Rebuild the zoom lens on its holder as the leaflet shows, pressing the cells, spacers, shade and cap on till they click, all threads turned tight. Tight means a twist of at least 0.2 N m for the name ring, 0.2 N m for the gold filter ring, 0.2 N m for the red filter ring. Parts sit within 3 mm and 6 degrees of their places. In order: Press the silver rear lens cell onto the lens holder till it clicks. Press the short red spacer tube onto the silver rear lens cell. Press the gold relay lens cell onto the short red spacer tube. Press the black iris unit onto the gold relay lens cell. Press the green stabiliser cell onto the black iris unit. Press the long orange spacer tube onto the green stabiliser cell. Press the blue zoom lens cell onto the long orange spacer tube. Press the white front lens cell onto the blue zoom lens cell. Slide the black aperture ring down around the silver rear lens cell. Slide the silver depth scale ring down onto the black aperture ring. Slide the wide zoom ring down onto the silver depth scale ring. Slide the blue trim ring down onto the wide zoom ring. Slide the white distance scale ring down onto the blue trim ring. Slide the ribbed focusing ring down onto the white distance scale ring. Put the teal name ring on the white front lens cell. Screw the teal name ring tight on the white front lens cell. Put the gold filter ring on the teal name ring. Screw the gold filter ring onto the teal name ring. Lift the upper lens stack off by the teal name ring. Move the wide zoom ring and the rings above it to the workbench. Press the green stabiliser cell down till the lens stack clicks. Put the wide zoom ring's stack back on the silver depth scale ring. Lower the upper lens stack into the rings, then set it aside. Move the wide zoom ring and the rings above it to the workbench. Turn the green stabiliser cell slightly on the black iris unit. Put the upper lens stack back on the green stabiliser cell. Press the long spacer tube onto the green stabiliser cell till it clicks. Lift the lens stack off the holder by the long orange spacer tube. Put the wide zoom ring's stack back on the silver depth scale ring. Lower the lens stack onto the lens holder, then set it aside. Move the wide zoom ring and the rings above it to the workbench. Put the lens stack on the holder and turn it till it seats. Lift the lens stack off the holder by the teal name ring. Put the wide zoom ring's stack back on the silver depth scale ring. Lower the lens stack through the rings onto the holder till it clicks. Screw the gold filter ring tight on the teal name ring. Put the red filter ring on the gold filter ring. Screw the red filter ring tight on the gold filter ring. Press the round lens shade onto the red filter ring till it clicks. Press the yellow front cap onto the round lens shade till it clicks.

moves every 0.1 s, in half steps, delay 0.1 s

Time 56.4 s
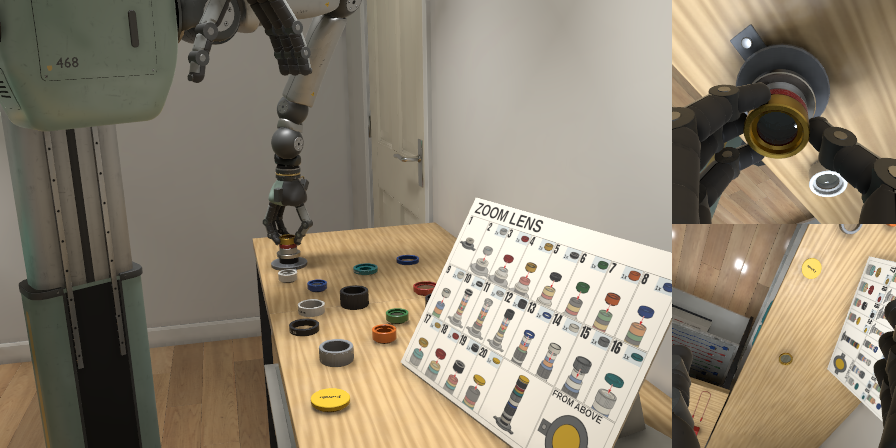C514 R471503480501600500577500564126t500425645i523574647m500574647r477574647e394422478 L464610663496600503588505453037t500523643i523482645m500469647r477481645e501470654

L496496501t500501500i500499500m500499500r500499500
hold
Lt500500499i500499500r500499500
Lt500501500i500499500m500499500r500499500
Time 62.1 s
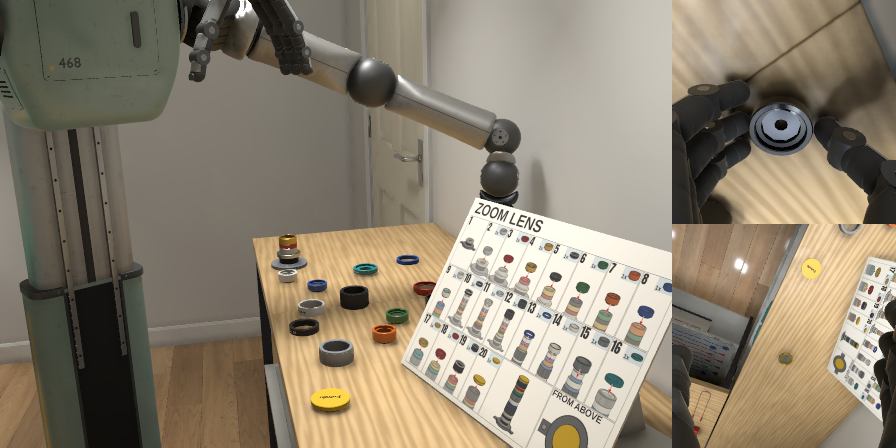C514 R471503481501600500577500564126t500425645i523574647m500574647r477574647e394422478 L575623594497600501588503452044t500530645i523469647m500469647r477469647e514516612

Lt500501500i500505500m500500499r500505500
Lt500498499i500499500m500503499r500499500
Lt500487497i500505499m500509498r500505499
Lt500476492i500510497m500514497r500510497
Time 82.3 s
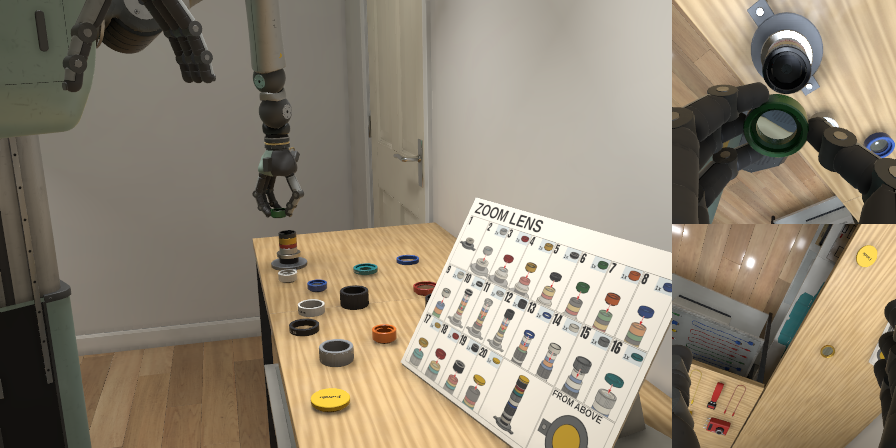C514 R444502451501600500577500564126t500425645i523574647m500574647r477574647e367422448 L461592659498600501588502452037t500523643i523481645m500468646r477479645e459448630

L512528518
L507530511
L501528506
L499522502
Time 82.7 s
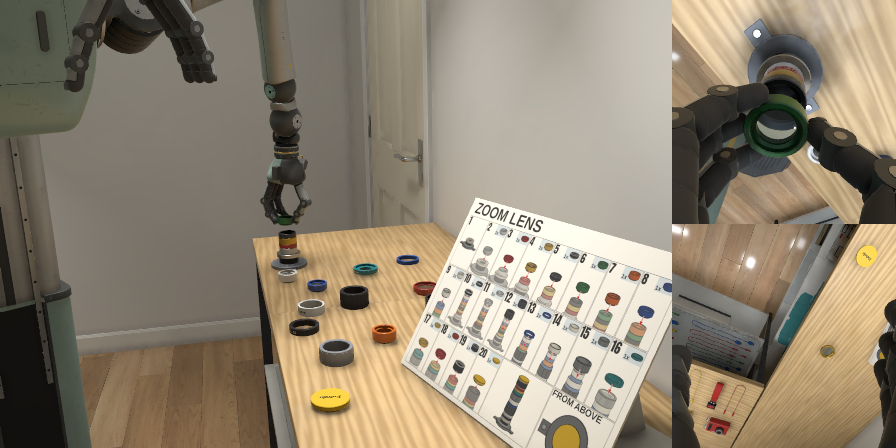C514 R444503451500600500577500564126t500425645i523574647m500574647r477574647e367422448 L465598663496600502588505452037t500523643i523481645m500468646r477479645e462455631

L496516501
L498512500
L498512500
L498512500t500477492i500508497m500525493r500509498
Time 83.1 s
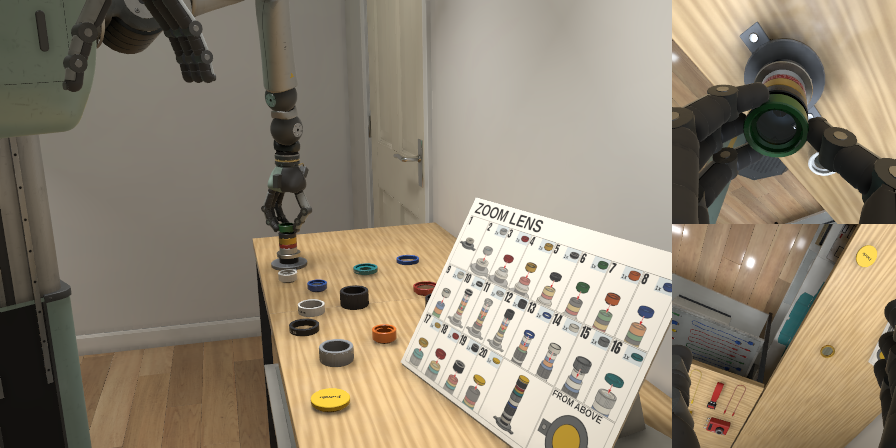C514 R444502451501600500577500564126t500425645i523574647m500574647r477574647e367422448 L465602663496600503588505452037t500523643i523481645m500468646r477479645e464459631

L497512497
L497516497
L499520494
L499520494
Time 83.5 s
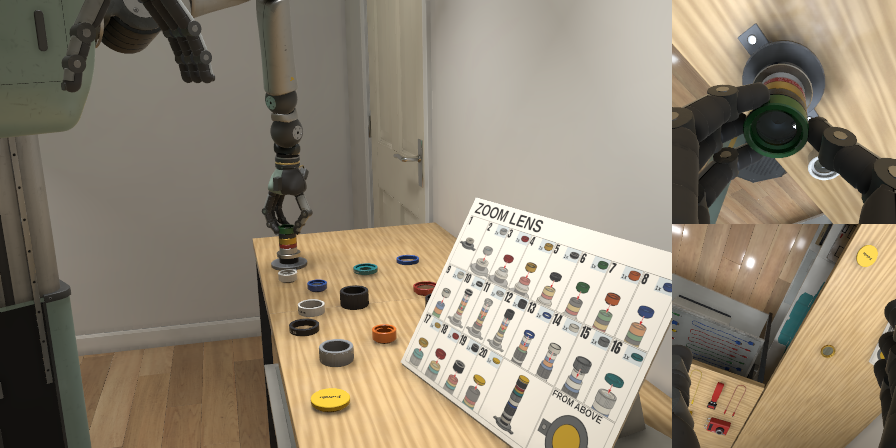C514 R444503450501600500577499564126t500425645i523574647m500574647r477574647e367422448 L465603663496600503588505452037t500523643i523481645m500468646r477480645e465461631

L499522494t500475489i500508498m500520496
hold
hold
hold
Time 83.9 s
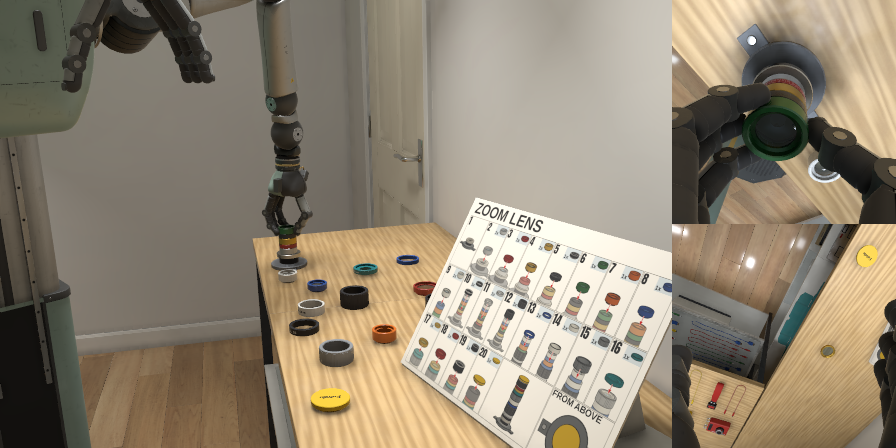C514 R444503450501600500577500564126t500425645i523574647m500574647r477574647e367422448 L465604663496600504588505452037t500522643i523482644m500468646r477479645e465462631

L498508499498500499500t500481493i500505499m500518497r500506498
L496500501t500488496i500503499m500512498r500504499
L496500501t500496499i500501500m500505500r500502500
Lt500500499i500500499m500501500r500501500
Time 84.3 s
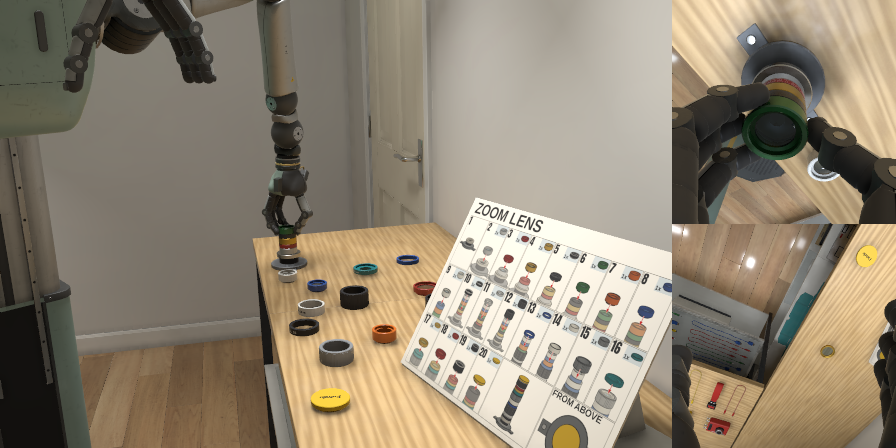C514 R444503451500600500577500564126t500425645i523574647m500574647r477574647e367422448 L465604663496600503588505453038t500523643i523481645m500467647r477479645e465461631

Lt500500499i500499500m500499500r500499500
hold
Lt500500499i500499500m500499500r500499500
Lt500502500i500496500m500497500r500497500
Lt500503501i500495501m500496500r500496500
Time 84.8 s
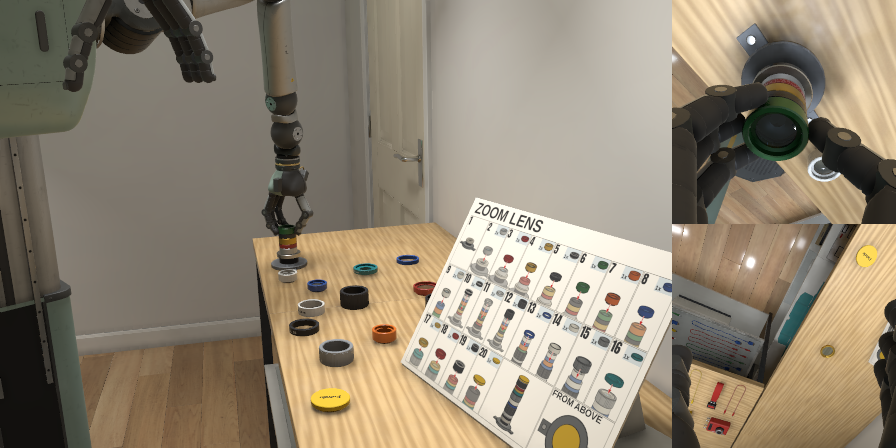C514 R444502451501600500577500564126t500425645i523574647m500574647r477574647e367422448 L465604663496600503588505452042t500525643i523480644m500465647r477477645e465461631

Lm500498500r500496500
Lt500502500r500498500
L498492499t500503501i500495501m500501500r500496501
L499464496497500497500t500508501i500491501m500497500r500493501e481466505
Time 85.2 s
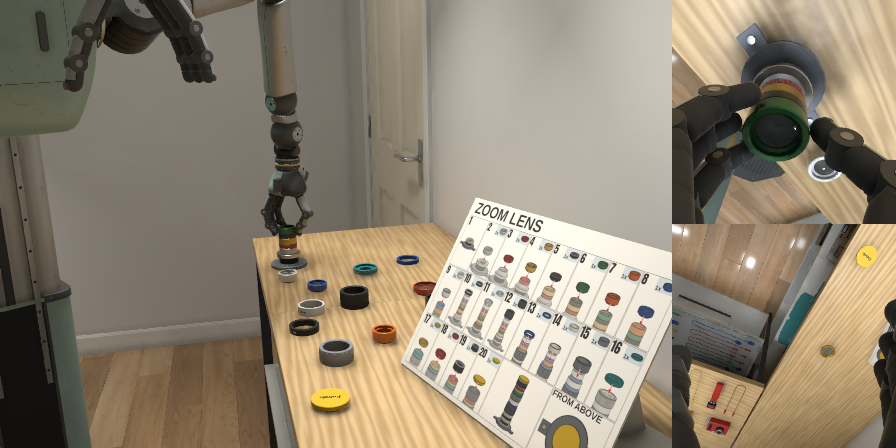C514 R444502451501600500577500564126t500425645i523574647m500574647r477574647e367422448 L465604663496600503588504452047t500528643i523476645m500463647r477473645e465461631

L501438487496500493500t500511501i500487501m500494500r500489501
L514434456496500493500t500510501
L529448421m500497500
L539474402i500497500m500500499
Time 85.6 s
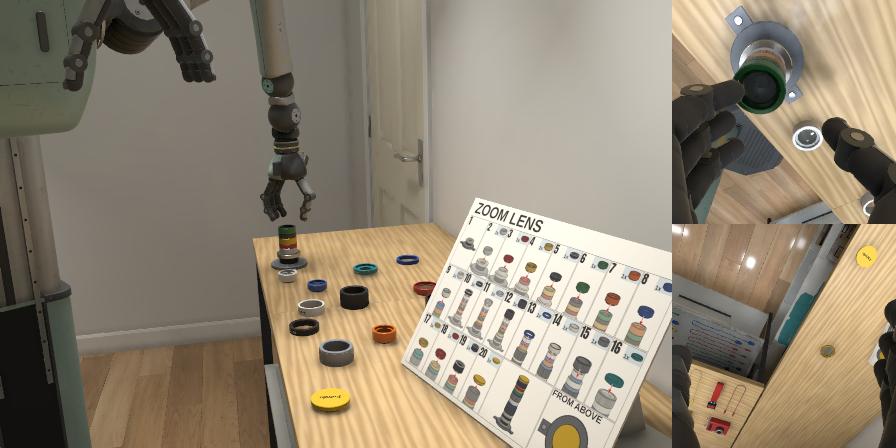C514 R444502451501600500577500564126t500425645i523574647m500574647r477574647e367422448 L467594658500600500588500452059t500536644i523465646m500459647r477464646e460450630

L544496393t500502500m500502500
L544512393m500502500r500499500
L544518391m500503500e514518499
L542520391t500501500m500502500
